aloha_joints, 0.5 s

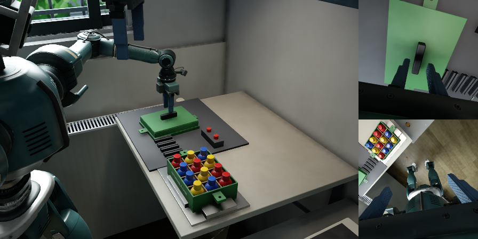R joints 158 6 -118 67 -23 107 -127, 351 -25 1410, 0 0 -100, 0 -100 0, 110. L joints 93 99 -103 96 88 -80 -147, 316 571 961, 0 0 -100, 58 -81 0, 34. Torso joints 455. Base. Camera 529 -637 1597, -12 86 -49, 99 13 -1
[1.620, 1.723, -1.803, 1.680, 1.538, -1.390, -2.559, 0.31, 2.764, 0.107, -2.067, 1.162, -0.398, 1.860, -2.225, 1.00, 0.455, 0.000, 0.000, 0.000]

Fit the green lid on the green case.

[1.565, 1.696, -1.859, 1.653, 1.542, -1.279, -2.550, 0.31, 2.764, 0.107, -2.067, 1.162, -0.398, 1.860, -2.225, 1.00, 0.455, 0.000, 0.000, 0.000]
